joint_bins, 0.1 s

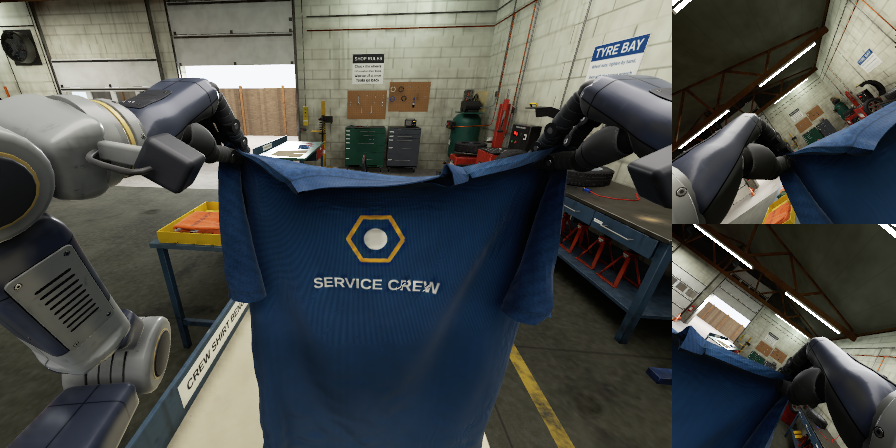R joints 44 95 -21 113 50 -88 33, 478 -193 682, 81 13 -58, 57 11 82, 0, tips 14 43 124, 22 50 126, 4 49 126, -13 47 122, -28 49 109. L joints 18 91 -9 113 28 -105 17, 477 169 682, 81 -13 -58, -57 11 -82, 0, tips 15 -43 124, 21 -52 126, 3 -50 126, -12 -47 122, -28 -49 110. Torso joints 642. Base. Head 6 23. Camera 126 9 740, 92 9 -39, 10 -100 0

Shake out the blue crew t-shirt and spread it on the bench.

122 121 118 117 116 144 121 0 128 128 128 128 128 128 128 128 128 128 128 128 128 128 128 127 118 123 117 122 150 121 0 128 128 128 128 128 128 128 128 128 128 128 128 128 128 128 128 128 128 128 128 128
